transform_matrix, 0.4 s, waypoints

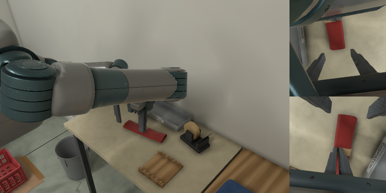R 564 -3 31, -13 -2 -99, 97 21 -13, 7. L 551 109 61, 0 0 -100, -98 -21 0, 80. Base. Camera -64 -754 916, 54 61 -58, 72 -69 -6
right matrix: -0.212 0.968 -0.131 0.564 0.977 0.211 -0.024 -0.003 0.004 -0.133 -0.991 0.031; gripper: 0.007
left matrix: 0.210 -0.978 0.001 0.551 -0.978 -0.210 0.003 0.109 -0.002 -0.001 -1.000 0.061; gripper: 0.080
base: 0.000 0.000 0.000

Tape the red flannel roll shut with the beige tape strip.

right matrix: -0.212 0.968 -0.131 0.550 0.977 0.211 -0.022 -0.006 0.006 -0.133 -0.991 0.031; gripper: 0.044
left matrix: 0.210 -0.978 0.001 0.552 -0.978 -0.210 0.003 0.110 -0.003 -0.001 -1.000 0.061
